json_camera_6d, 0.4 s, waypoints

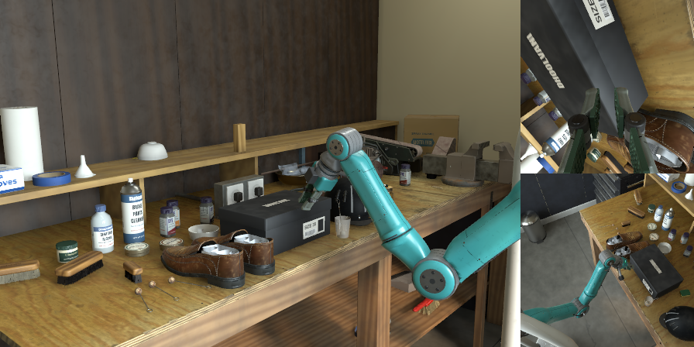R 130 82 1541, -38 68 63, 27 73 -63, 15. Camera 534, -2 -98 -19
{"arm": {"position": [0.130, 0.082, 1.541], "rotation": [0.885, 0.066, 0.461, 0.273, 0.729, -0.628], "gripper": 0.015}}

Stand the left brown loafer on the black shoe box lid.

{"arm": {"position": [0.047, 0.093, 1.488], "rotation": [0.512, -0.408, 0.756, 0.747, 0.646, -0.157], "gripper": 0.055}}
